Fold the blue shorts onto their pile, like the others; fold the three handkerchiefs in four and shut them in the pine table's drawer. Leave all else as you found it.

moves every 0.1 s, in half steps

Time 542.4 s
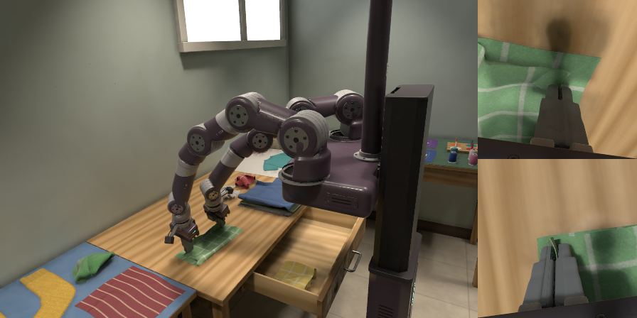C519 R469676547509590543583517447006e514575518 L441676502502597524417488554002e473560471

hold
hold
hold
hold
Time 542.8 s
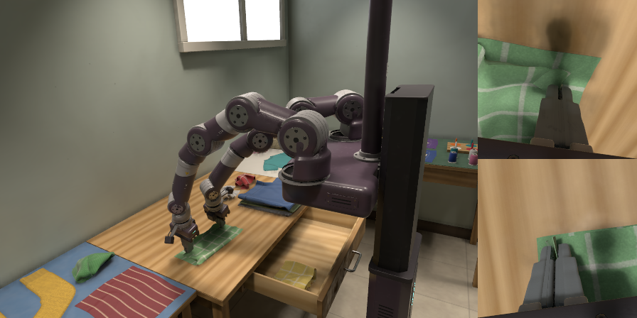C519 R469676547509590543583517447006e514575518 L441676502502597524417488554002e473560471

hold
hold
hold
hold
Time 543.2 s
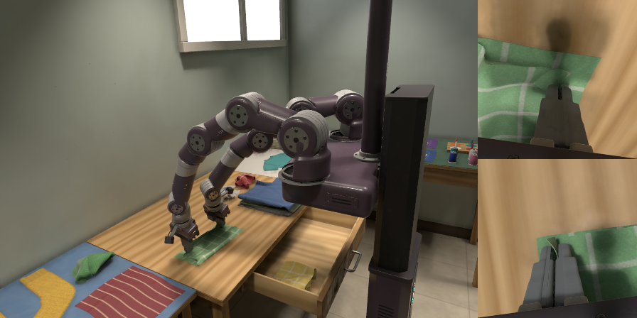C519 R469676547509590543583517447006e514575518 L441676502502597524417488554002e473560471

hold
hold
hold
hold
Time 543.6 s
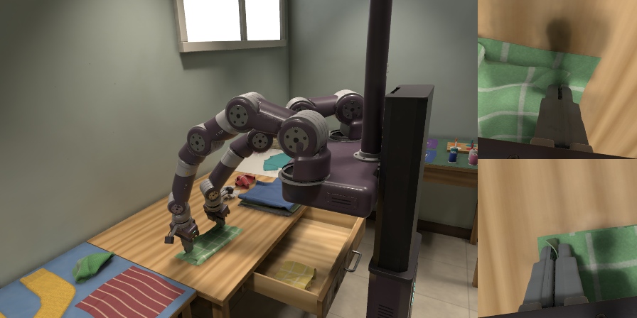C519 R469676547509590543583517447006e514575518 L441676502502597524417488554002e473560471

hold
hold
hold
hold
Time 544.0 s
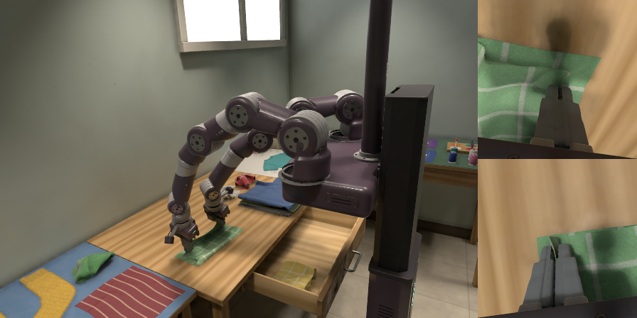C519 R469676547509590543583517447006e514575518 L441676502502597524417488554002e473560471

hold
hold
hold
hold
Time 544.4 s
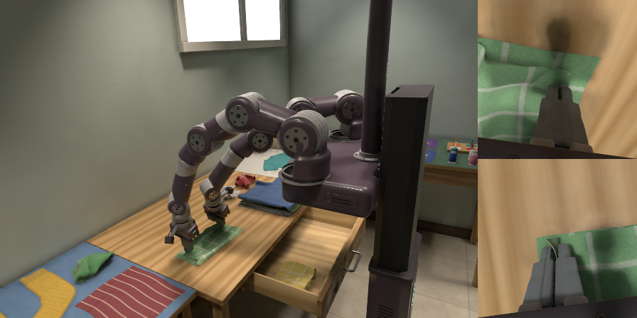C519 R469676547509590543583517447006e514575518 L441676502502597524417488554002e473560471

hold
hold
hold
hold
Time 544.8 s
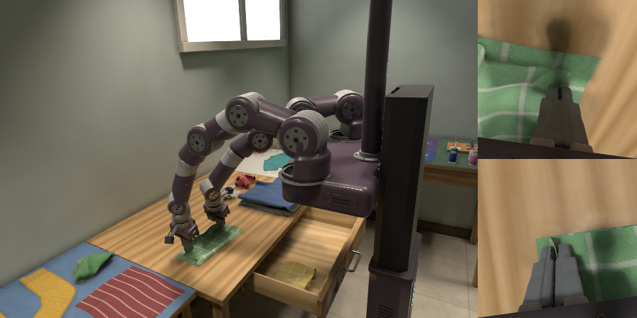C519 R469676547509590543583517447006e514575518 L441676502502597524417488554002e473560471

hold
hold
hold
hold
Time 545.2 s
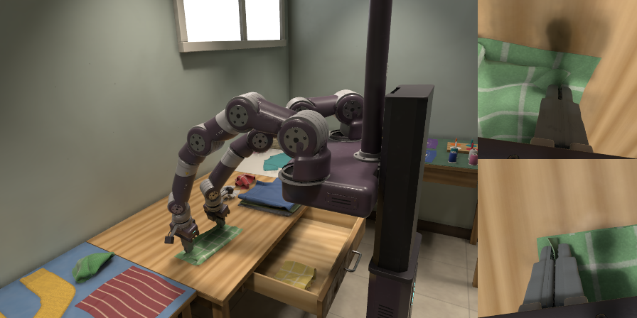C519 R469676547509590543583518447006e514575518 L441676502502597524417488554002e473560471

hold
hold
hold
L504496498
